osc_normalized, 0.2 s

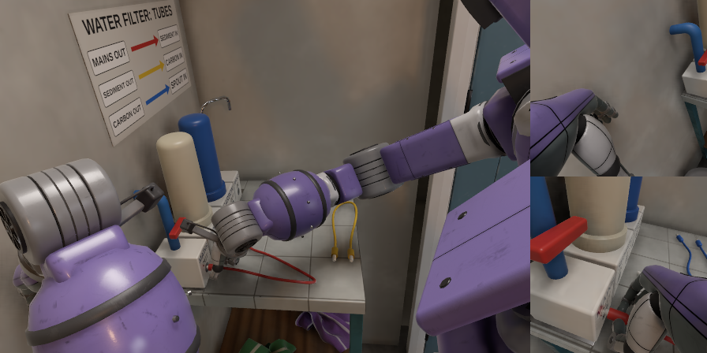R 587 -29 25, 32 26 -91, 39 -91 -12, 2, tips 17 34 106, 18 57 108, 6 45 63, -10 43 56. L 525 247 222, 0 0 -100, -100 0 0, 96, tips 15 12 123, 21 -106 124, 4 -106 125, -13 -107 122. Base. Camera 145 364 555, 51 -71 -48, -84 -54 -10

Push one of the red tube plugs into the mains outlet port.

[0.029, 0.015, 0.003, 0.000, 0.000, 0.000, 1.00, 0.000, 0.000, 0.000, 0.000, 0.000, 0.000, 0.000, 0.000, 0.000, 0.000, 0.000, 0.000, 0.000, 0.000, 0.000, 0.000, 0.000, 0.000, -1.00, 0.000, 0.000, 0.000, 0.000, 0.000, 0.000, 0.000, 0.000, 0.000, 0.000, 0.000, 0.000, 0.000, 0.000, 0.000]
